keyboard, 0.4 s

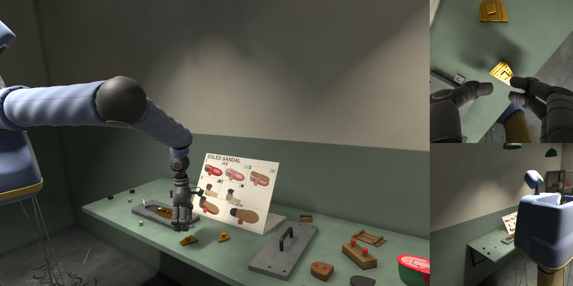R -163 556 1120, -1 100 0, -20 -1 -98, 28, tips 0 -26 158, 15 24 161, -15 24 160. Base. Camera 620, -2 20 98, 100 8 0

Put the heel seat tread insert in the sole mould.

> d2 f20 s4
